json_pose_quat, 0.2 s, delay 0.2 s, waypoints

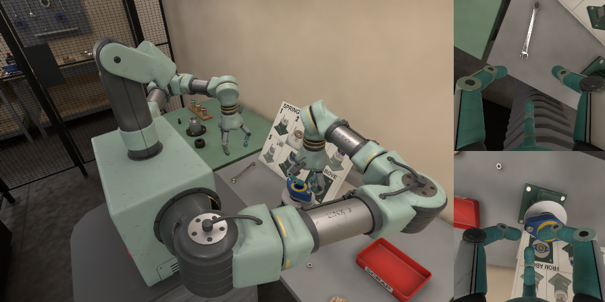R 452 -38 196, 0 0 -100, 27 96 0, 30, tips 0 -23 133, 20 11 133, -20 11 133. L 382 304 199, 0 0 -100, 89 -45 0, 81, tips 0 49 147, 42 -24 147, -42 -24 147. Base. Camera -18 -445 758, 36 74 -57, 86 -50 -10
{"right": {"position": [0.452, -0.038, 0.196], "rotation": [0.001, -0.135, -0.991, 0.000], "gripper": 0.030, "thumb": [0.000, -0.023, 0.133], "index": [0.020, 0.011, 0.133], "middle": [-0.020, 0.011, 0.133]}, "left": {"position": [0.382, 0.304, 0.199], "rotation": [0.000, 0.852, 0.523, 0.000], "gripper": 0.081, "thumb": [0.000, 0.049, 0.147], "index": [0.042, -0.024, 0.147], "middle": [-0.042, -0.024, 0.147]}, "base": [0.000, 0.000, 0.000]}

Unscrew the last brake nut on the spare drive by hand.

{"right": {"position": [0.453, -0.037, 0.195], "rotation": [0.000, -0.144, -0.990, -0.002]}, "left": {"position": [0.382, 0.303, 0.199], "rotation": [0.004, 0.851, 0.526, 0.001]}, "base": [0.001, 0.000, -0.001]}
